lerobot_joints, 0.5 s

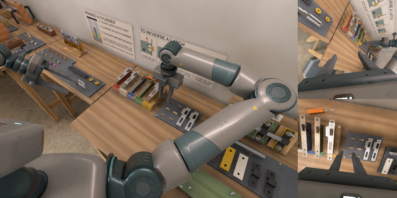R joints 131 68 -116 125 -71 92 94, 450 -371 953, 1 1 -100, -64 -77 -1, 37. L joints 106 52 -84 122 -57 57 69, 484 69 1043, 1 -70 -71, 0 -71 70, 88. Torso joints 560. Base. Camera -21 -252 1537, 62 -5 -78, -9 -100 -1
{"right_j1.pos": 131.2, "right_j2.pos": 68.0, "right_j3.pos": -115.6, "right_j4.pos": 124.9, "right_j5.pos": -70.9, "right_j6.pos": 91.7, "right_j7.pos": 93.7, "right_grip.pos": 29, "left_j1.pos": 106.2, "left_j2.pos": 51.8, "left_j3.pos": -84.3, "left_j4.pos": 121.9, "left_j5.pos": -57.4, "left_j6.pos": 57.3, "left_j7.pos": 69.4, "left_grip.pos": 68, "t1.pos": 559.8, "forward.pos": 0.0, "left.pos": 0.0, "turn_left.pos": 0.0}

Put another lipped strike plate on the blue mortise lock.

{"right_j1.pos": 135.1, "right_j2.pos": 86.8, "right_j3.pos": -117.6, "right_j4.pos": 132.6, "right_j5.pos": -76.4, "right_j6.pos": 100.8, "right_j7.pos": 86.3, "right_grip.pos": 29, "left_j1.pos": 106.2, "left_j2.pos": 51.8, "left_j3.pos": -84.3, "left_j4.pos": 121.8, "left_j5.pos": -57.4, "left_j6.pos": 57.4, "left_j7.pos": 69.3, "left_grip.pos": 68, "t1.pos": 559.6, "forward.pos": 0.0, "left.pos": 0.0, "turn_left.pos": 0.0}
